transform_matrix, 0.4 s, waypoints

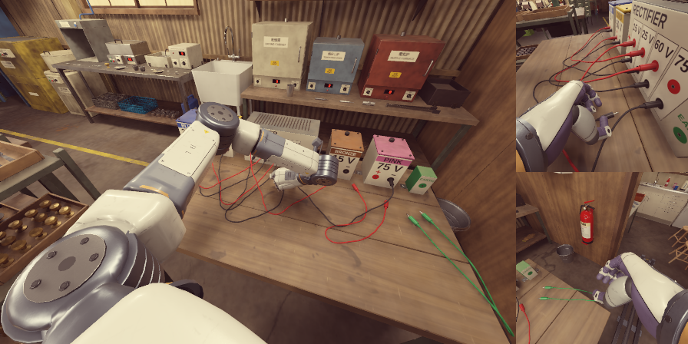R 525 -289 302, 42 28 -86, 55 -84 0, 22, tips 15 29 124, 21 65 126, 4 65 125, -12 66 122, -28 68 109. L 597 306 31, 43 26 -86, 51 -86 0, 12, tips 17 -28 107, 17 -66 108, 6 -43 74, -10 -40 66, -22 -39 60. Base. Head 39 41. Camera 116 52 544, 59 47 -66, 62 -78 0
right matrix: 0.721 0.549 0.422 0.525 0.472 -0.836 0.280 -0.289 0.507 -0.003 -0.862 0.302; gripper: 0.022; thumb: 0.015 0.029 0.124; index: 0.021 0.065 0.126; middle: 0.004 0.065 0.125; ring: -0.012 0.066 0.122; little: -0.028 0.068 0.109
left matrix: 0.741 0.512 0.435 0.597 0.443 -0.859 0.258 0.306 0.506 0.001 -0.863 0.031; gripper: 0.012; thumb: 0.017 -0.028 0.107; index: 0.017 -0.066 0.108; middle: 0.006 -0.043 0.074; ring: -0.010 -0.040 0.066; little: -0.022 -0.039 0.060
base: 0.000 0.000 0.000
head: 0.674 0.719

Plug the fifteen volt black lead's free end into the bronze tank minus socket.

right matrix: 0.721 0.549 0.422 0.526 0.472 -0.836 0.280 -0.289 0.507 -0.003 -0.862 0.302; gripper: 0.021; thumb: 0.015 0.028 0.124; little: -0.027 0.068 0.109
left matrix: 0.739 0.516 0.433 0.600 0.441 -0.857 0.267 0.308 0.509 -0.006 -0.861 0.001; gripper: 0.010; thumb: 0.017 -0.031 0.107; index: 0.018 -0.063 0.108; ring: -0.010 -0.041 0.066; little: -0.021 -0.039 0.060
